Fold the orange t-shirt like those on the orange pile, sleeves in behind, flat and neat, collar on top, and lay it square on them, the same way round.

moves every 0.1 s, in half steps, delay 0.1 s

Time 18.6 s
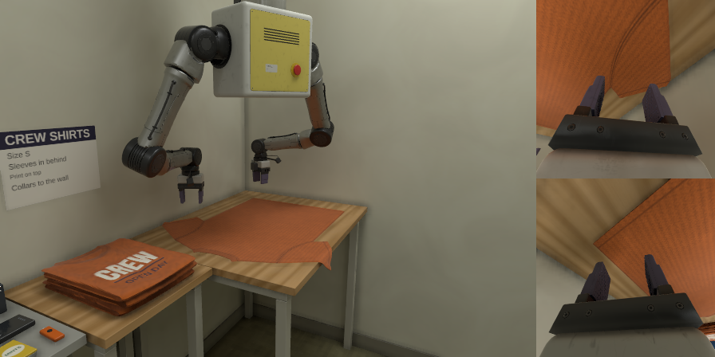C512 R492601705500600500562500421055e562534668 L426599605500600500400500504060e409540526

R490514512500482500500 L488518518500536498500
R492516514500482500500 L488518518500536498500
R492516514500482500500 L488518518500536500500
R492516512500482502500 L488518518500536500500
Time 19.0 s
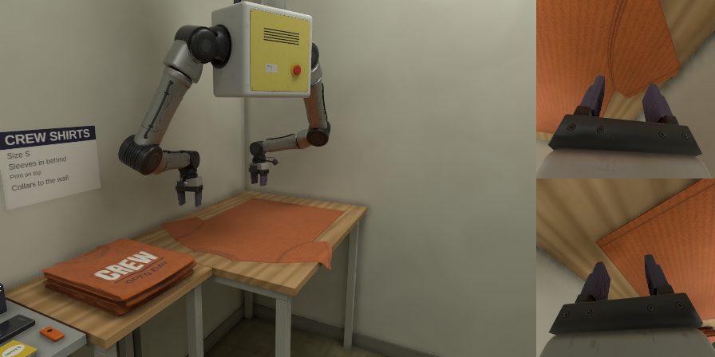C512 R490604708500600500572500430055e559534671 L423602609501600500405501530060e405539531

R492516510500482500500 L488518518502536500500
R492516512500482500500 L486520516502536500500
R490516512500482500500 L486520516500536500500
R492516512500482500500 L486520516500536500500
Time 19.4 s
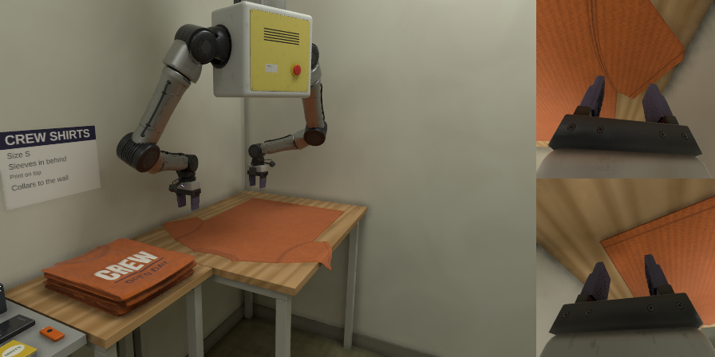C512 R488607710500600500580500440055e555533673 L421607613500600500416500554060e401538536

R490516512500482500500 L486520514500536500500
R492516510500484500500 L486518512500532500500
R492512506500486500500 L488514510500526500500
R496508506500490500500 L492510508500520500500
